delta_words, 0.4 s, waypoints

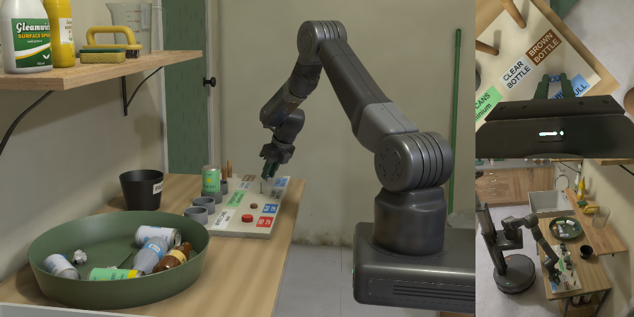R 98 495 1762, -30 89 33, 75 1 66, 23. Base. Camera 538, 0 24 97, 100 1 0

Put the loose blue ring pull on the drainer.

R down 8 tipaway 0 close 3 B500500500
